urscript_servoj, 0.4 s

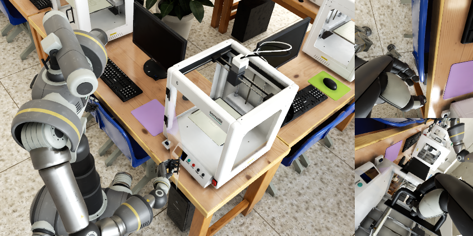R joints 30 41 -66 95 -44 32 1, 445 2 243, 69 68 -27, -71 71 -1, 0, tips 12 45 100, 19 47 105, 4 33 99, -10 39 102, -23 45 92. L joints -4 67 -122 90 -79 -83 -23, 3 414 118, 99 -9 -13, 13 -1 99, 26, tips 13 -20 104, 18 -59 105, 3 -59 105, -10 -59 102, -23 -61 92. Torso joints 410. Camera 437 -799 1472, 0 66 -75, 99 9 8
servoj([0.5161, 0.7214, -1.1468, 1.6636, -0.7755, 0.5521, 0.0106]) # right
rq_move(255) # right
set_thumb([0.012, 0.045, 0.100]) # right
set_index([0.019, 0.047, 0.105]) # right
set_middle([0.004, 0.033, 0.099]) # right
set_ring([-0.010, 0.039, 0.102]) # right
set_little([-0.023, 0.045, 0.092]) # right
servoj([-0.0775, 1.1642, -2.1265, 1.5667, -1.3739, -1.4467, -0.3980]) # left
rq_move(172) # left
set_thumb([0.013, -0.020, 0.104]) # left
set_index([0.018, -0.059, 0.105]) # left
set_middle([0.003, -0.059, 0.105]) # left
set_ring([-0.010, -0.059, 0.102]) # left
set_little([-0.023, -0.061, 0.092]) # left
set_torso([0.410])

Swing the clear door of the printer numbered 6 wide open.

servoj([0.4993, 0.7335, -1.1344, 1.6736, -0.7655, 0.5609, -0.0037]) # right
set_thumb([0.012, 0.042, 0.100]) # right
set_index([0.019, 0.049, 0.104]) # right
set_middle([0.004, 0.038, 0.100]) # right
set_ring([-0.010, 0.044, 0.102]) # right
set_little([-0.023, 0.049, 0.092]) # right
servoj([-0.0776, 1.1643, -2.1264, 1.5684, -1.3735, -1.4472, -0.4001]) # left
rq_move(171) # left
set_thumb([0.012, -0.020, 0.104]) # left
set_little([-0.023, -0.062, 0.092]) # left
